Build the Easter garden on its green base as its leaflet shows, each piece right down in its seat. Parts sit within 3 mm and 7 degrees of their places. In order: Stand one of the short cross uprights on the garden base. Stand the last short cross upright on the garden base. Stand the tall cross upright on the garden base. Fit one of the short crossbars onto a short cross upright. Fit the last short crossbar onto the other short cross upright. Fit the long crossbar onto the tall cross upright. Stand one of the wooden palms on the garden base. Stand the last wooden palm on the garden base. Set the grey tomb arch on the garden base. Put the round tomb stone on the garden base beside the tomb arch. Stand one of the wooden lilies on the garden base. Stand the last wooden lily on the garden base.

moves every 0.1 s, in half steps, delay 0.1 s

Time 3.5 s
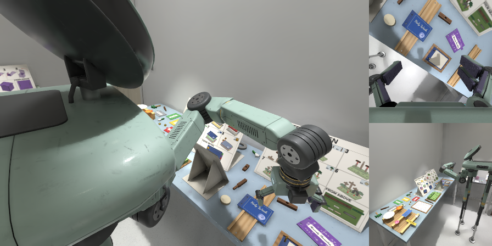C527 R573606335525595520596479482120e518561403

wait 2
R498502496497500500500
R495506488493502502500e497500500
R491510479488504505500e496500502
R488512471482506508500e493496502
R486514461478506510500e492496503
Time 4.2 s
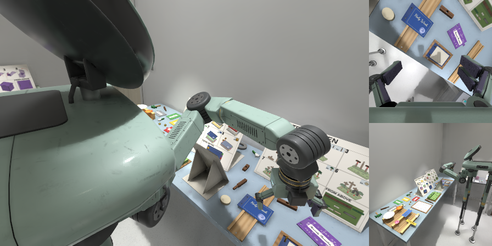C527 R572607332523596514596480481120e518561403

R481514452472504510500e489496504
R478512443468504512500e486498507
R475508434461504514500e485498508
R474502427456504514500e484500510
R474492420450500515500e480498511
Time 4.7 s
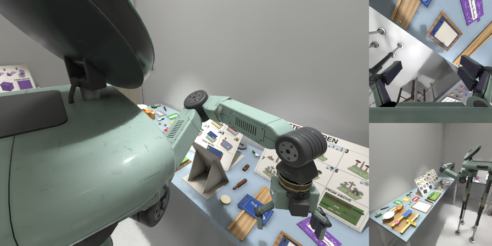C527 R567610318512598486597485482120e515560404

R477482417447496515500e480498511
R481468412442492516500e477498512
R491452413437488514500e474498512
R504438416433480513500e473498513
R519424426431474512500e473500513
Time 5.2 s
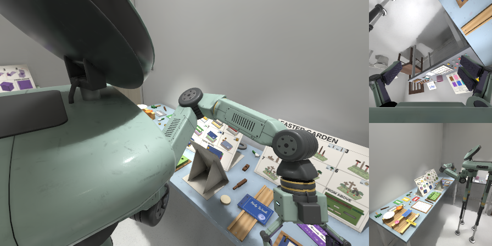C527 R563601294504578438600492497120e509558406

R535414441431468512500e473500513
R557404459431460512500e471500512
R575400480433450513500e470498511
R590402506433442516500e465500512
R602404535433434522500e463500513
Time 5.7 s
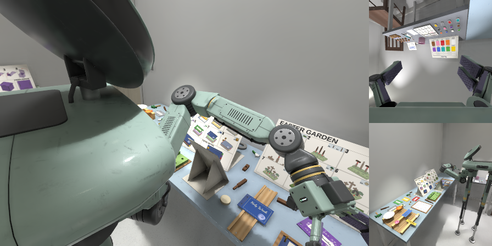C527 R575579285524539411595509529120e503557408

R604416564435430529500e460500513
R591434581437432536500e458500514
R573454593439436543500
R553472594441440550500
R536486590441446550500
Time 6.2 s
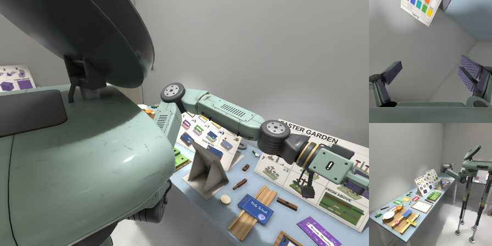C527 R598562303568507427557559558120e493555411

R524502576447450549500e471512512
R519522567454452547500e487518512
R515542556468456543500e505520510
R513558546486460538500e523524510
R509570532504468535500e541526504
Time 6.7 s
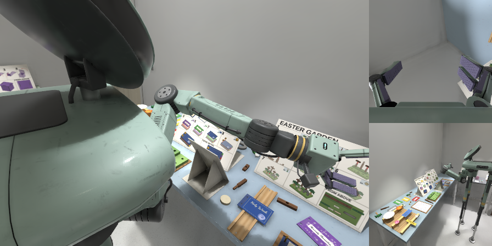C527 R603567321589517457502592540120e487558413

R504576517519478533500e552526501
R496578507526486531500e556524496
R490576502532492530500e559522493
R483572498533496529500e559522490
R479568497535500527500e557522489
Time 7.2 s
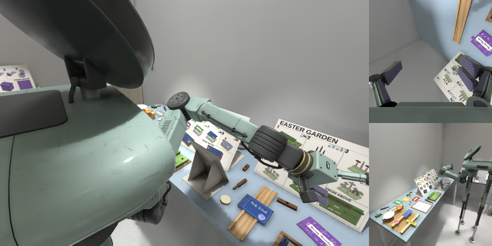C527 R603587325585547477471579554120e499565414

R476562497533504526500e550518488
R473556498529506525500e544516486
R473548498527506524500e540516487
R476540497524506521500e537514487
R479530497520508517500e529510488
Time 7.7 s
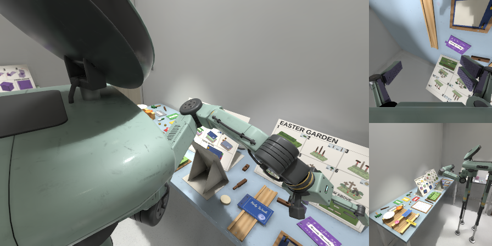C527 R596601324572569490459554574120e511571411

R481524497514506515500e522510493
R486518498511504512500e518508494
R492512501508502507500
R496506502505502504500
hold
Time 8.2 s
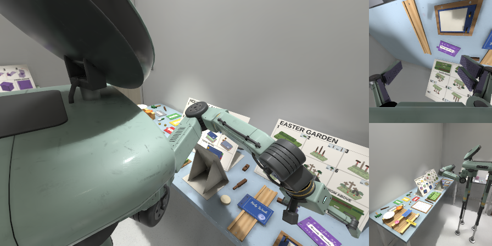C527 R592606324564577494458541581120e517573409

R500500500500500500500
hold
R500500500500500500460
R500504506502500501460
R501508511503500503460
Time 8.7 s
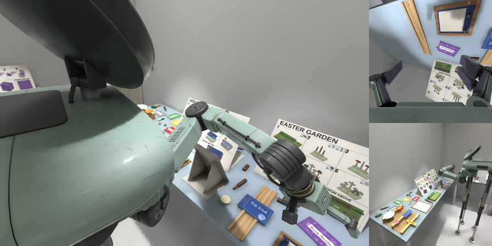C527 R592607324564577495458541581114e516573409

R501514517505500504460
R501516520505502504460
R501512514505502504460
R501504508503500503460
R500500500500500500460
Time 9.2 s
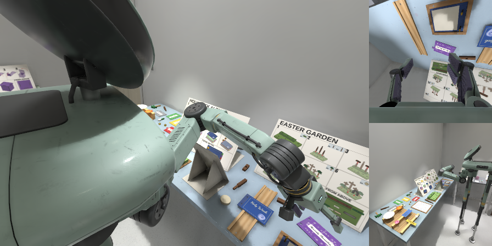C527 R592609328561579497457536583070e515574410

R500500500500500500461
hold
hold
hold
hold
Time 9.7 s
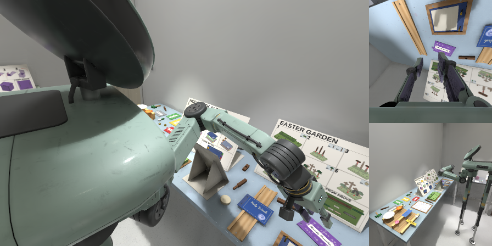C527 R592609328561579497457536583031e515574410

B500502501
B501509505
B501518511
B501527516
B501533519
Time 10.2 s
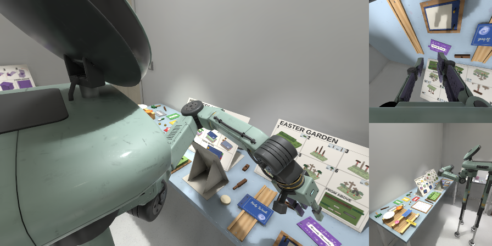C527 R590610335561579498455536582031e512574414

B502537521
B502539522
B502538522
B501535520
B501529517
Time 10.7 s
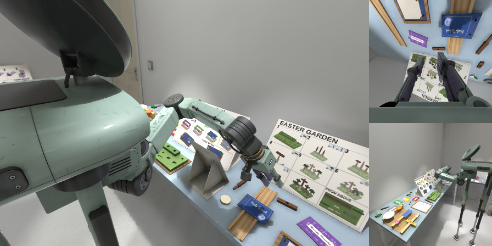C527 R575609366561579503449536578031e489574440

B501521512
B501511507
hold
hold
hold
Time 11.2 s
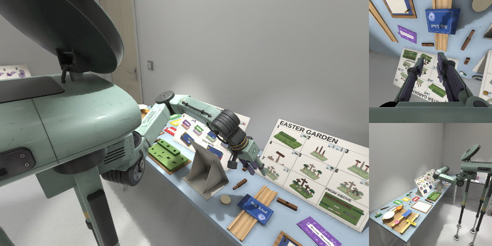C527 R570609375561579505447537577031e483574446

hold
hold
R499506507502500504500
R498512514504500511500
R498522530509500521500
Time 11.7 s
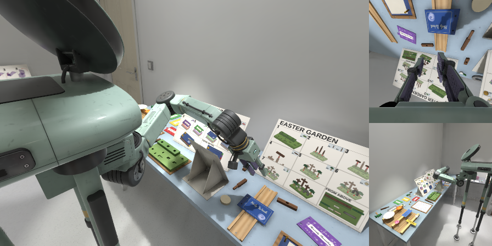C527 R570611376559581506446534577031e483574446

R496530541512500529500
R494536550514502533500
R494540553514502536500
R494540553513500537500
R494540553513500537500e522490487
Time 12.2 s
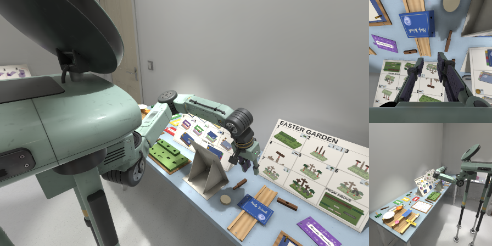C527 R569619387537592514441511580031e485573445

R494540550514502536500e523490486
R495542546512502532500
R497546537509500523500
R499548526505500515500
R499540513
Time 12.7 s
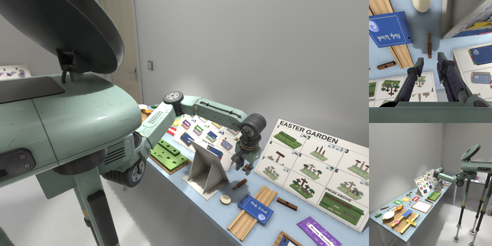C527 R567631399510597522442487581031e492574442

R500528503
R500514500
hold
hold
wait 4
R502522501e503504500
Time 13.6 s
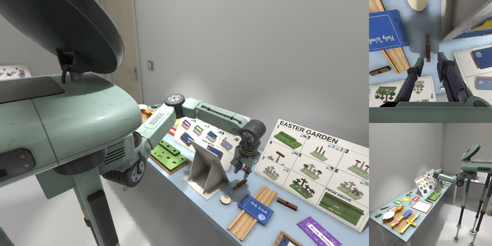C527 R567635399509597523442487581031e492576443

R503546503502500501500e507514501
R503560503e509524502
R503554503e509526502
R502532501
R502512501
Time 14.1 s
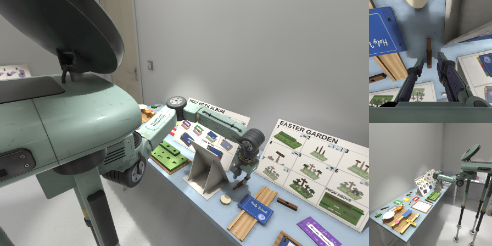C527 R568645400508597524442485580031e494580443

R500502500
hold
hold
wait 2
R502510501500498500493
R502520504
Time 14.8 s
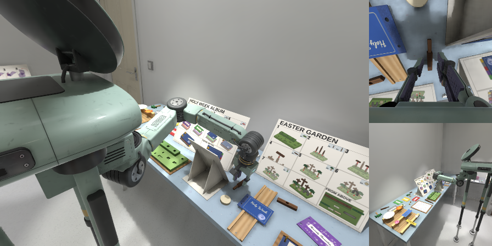C527 R568647400509597524442486580030e494581443

R502526504498498499500
R502524501
R500518500
R500514500
hold
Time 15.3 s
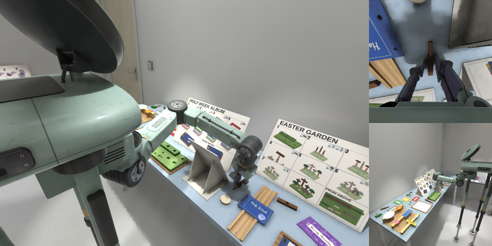C527 R568653400509597523441486580024e494584444

hold
hold
R500500500500500500475
hold
R500500500
hold
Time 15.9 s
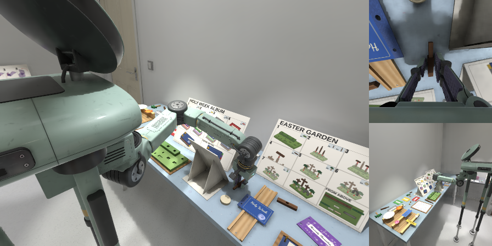C527 R568653400509597523441486580014e494584444

hold
hold
hold
hold
hold
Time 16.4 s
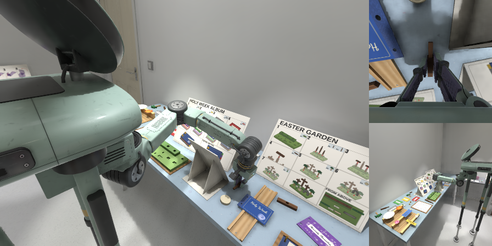C527 R568653400509597523441486580013e494584444

hold
R498486499
R500470497
R498446496e497470495
R498432496e497462492
R498424499500506500500e491458492
R500428500501512498500
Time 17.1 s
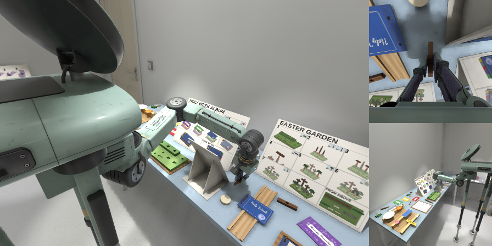C527 R568641399509597523442487580013e492577443

R503438505504522498500
R504450511505530497500
R505456515505536497500
R507456517507540495500
R508458515510540495500e473482506
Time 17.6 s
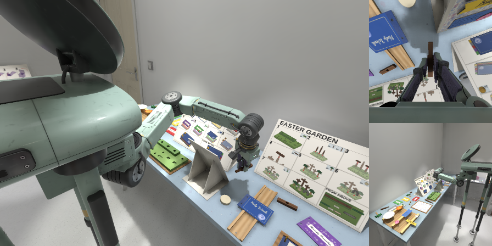C527 R569627402517596523462485591013e487573444

R505458515510540495500
R505456515511540496500
R505458515512538495500
R507458517512538495500
R507458517512538495500
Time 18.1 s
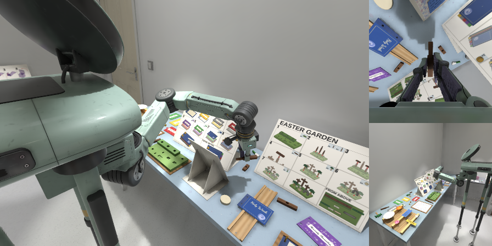C527 R571616406530592524495476597013e480570446

R505458515514536496500e475490505
R505458515515536495500e473486503
R507456514518538494500
R507456517518538494500
R505460515518536494500
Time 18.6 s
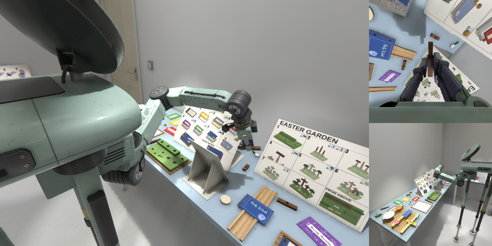C527 R572604410542588524526463589013e474568447

R505458515518534494500
R505458515520534496500
R507456517522534496500
R505460515522532496500e477492502
R507460514521530494500e477492502
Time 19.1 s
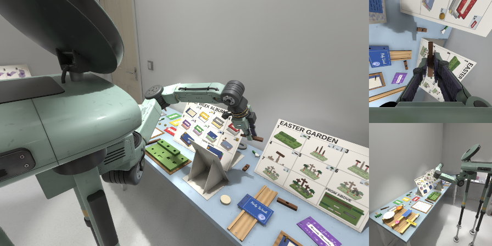C527 R573595413552582524547449572013e470568448

R504468511517524496500
R503480508510516498500
R502492504506508500500
hold
hold
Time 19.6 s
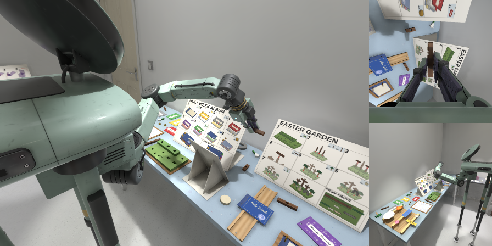C527 R574588416558578524558440555013e466567448

hold
B499501500
B496504500
B492509500
B487516500
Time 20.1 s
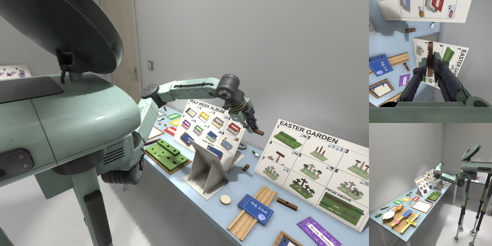C527 R572588416558578524558440555013e464567448

B483521500
B479526500
B475530500
B472534500
B470537500
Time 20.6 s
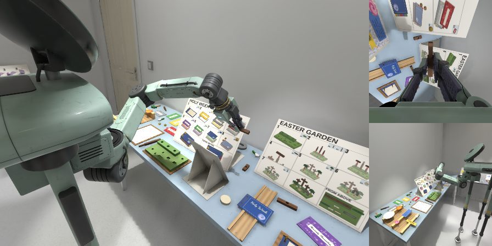C527 R557588418558578524558440555013e451567450

B467540500
B466542500
B464544500
B463545500
B462546500
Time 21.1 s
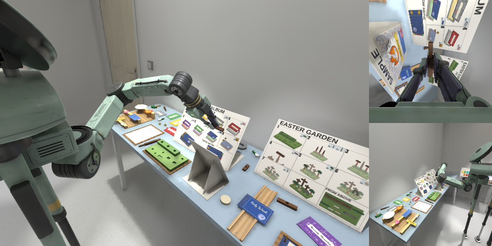C527 R530588422558578524558440555013e425567454

B463545500
B464544501
B466542501
B468540500
B471536500
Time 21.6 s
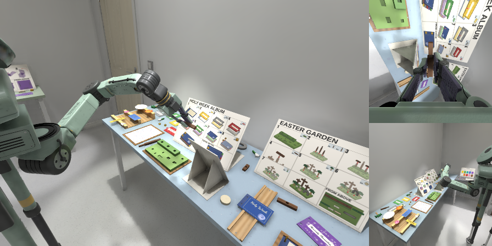C527 R501588427558578524558439555013e395567459

B472533500
B476529500
B480525500
B484520500
B488514500
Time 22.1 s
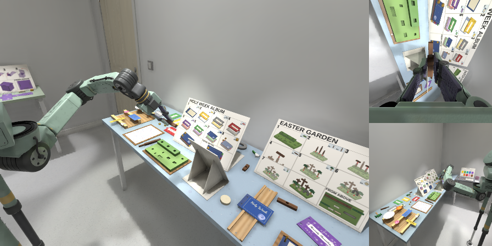C527 R480588430558578524557439555013e372567462

B493509500
hold
hold
hold
hold
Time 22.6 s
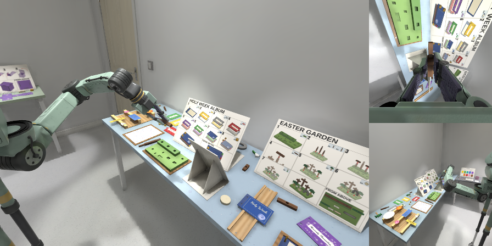C527 R477588431558578524558440555013e369567463

hold
hold
hold
R502504501504502501500
R502508504510506501500
R502516507518512500500
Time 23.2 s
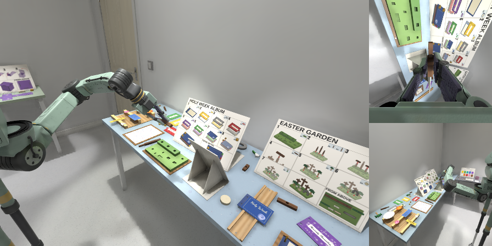C527 R477589431558577526559438552013e369567463

R502522510525518498500
R502526513530520499500
R504526514533520502500
R505526512534520503500
R505526512534520503500e503524508
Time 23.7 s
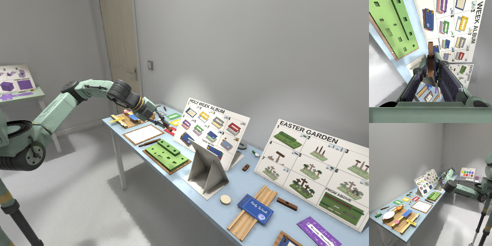C527 R478594434562570534565429527013e367568464

R504526514534518503500e502526510
R504528514534518503500e498514506
R504528514536518505500
R502528513536518505500
R504528514534516506500
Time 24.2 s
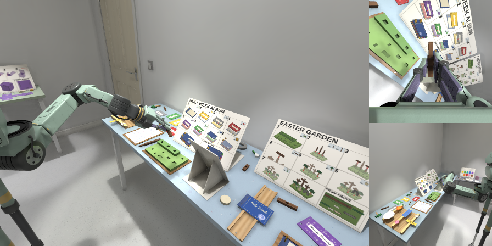C527 R479602437567559545570429489013e366570465

R504526514534514506500
R504526511536514507500e507514504
R504528511536514507500e508522507
R504528514535514509500e506510502
R504526514536512507500
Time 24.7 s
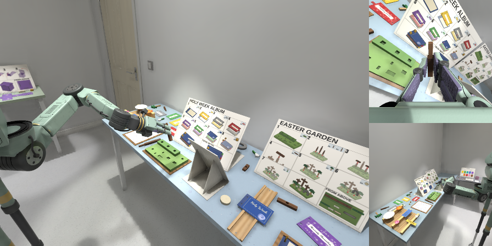C527 R480609441570548553571442460013e367572465

R504526514537512509500e510498498
R504528511537512509500e513520503
R505528512536510510500e515520505
R504528514536508510500
R504526514538508511500
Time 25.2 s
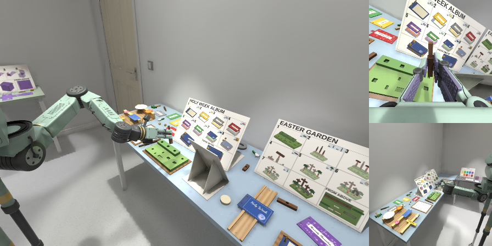C527 R481616444572535560570465437013e371574465

R502526513536508510500e520506496
R504526511535508512500e516524503
R504530514535506512500e520520501
R508534515531504511500
R512540516523502507500
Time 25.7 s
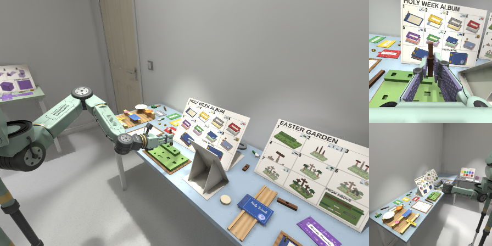C527 R483623448573523565568494427013e376576465

R517546520513502503500
R521550521
R517540517502500501500
R511526509
R505512504
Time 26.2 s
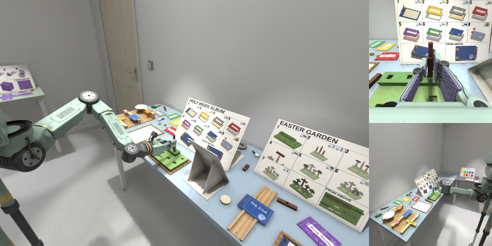C527 R487633452573520566567500426013e380581465

hold
hold
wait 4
R497504503
R496508507
R498508506
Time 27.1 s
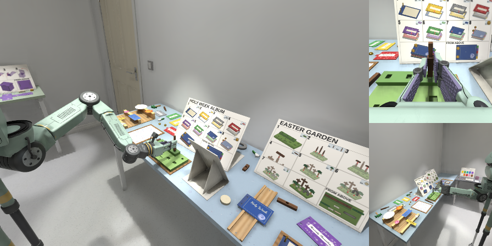C527 R487635453572520566567500426013e380583465

R500506503
R500506500
R500506500
R500506500
R500506500
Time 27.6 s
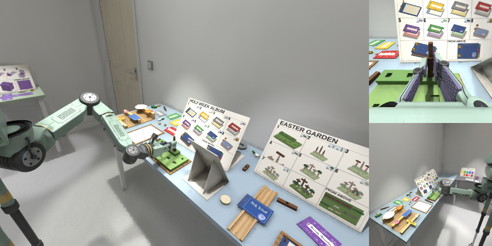C527 R487636453573520566567500426013e380584465

R500506500
hold
hold
R500504500
R500502500
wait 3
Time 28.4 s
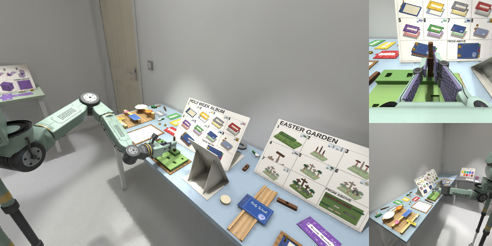C527 R487636453573520566567500426013e380584465

hold
hold
R500498500
R500496500
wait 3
R500502500
hold
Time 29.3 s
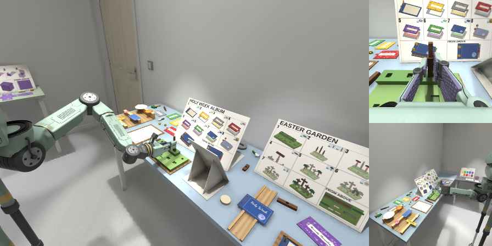C527 R487636453573520566567500426013e380583465

R500504500
R500506500
R500508500
hold
hold
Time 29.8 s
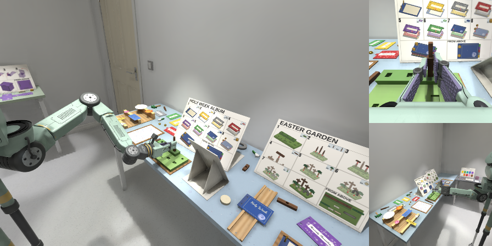C527 R487636453573520566567500426013e380584465

R500496500
R500486500
R500484500
hold
hold
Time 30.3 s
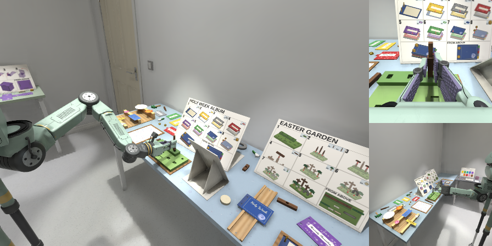C527 R487634453573520566567500426013e380582465

hold
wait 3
R502504501
R502508501
R502508501
R500508500
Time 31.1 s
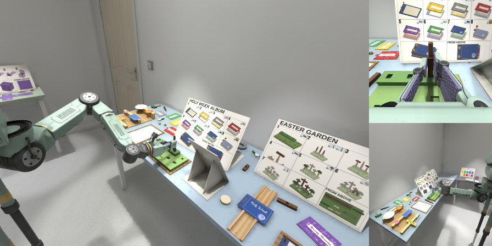C527 R487635453572520566567500426013e380583465

R500506500
R500506500
R500506500
R500506500
R500508500
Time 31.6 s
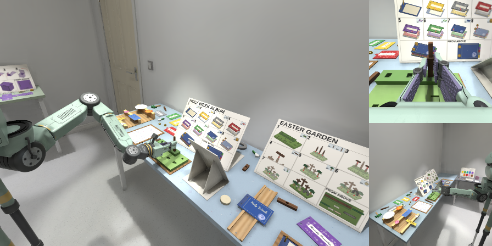C527 R487636453573520566567500426013e380584465

hold
hold
R500504500
R500502500
hold
hold
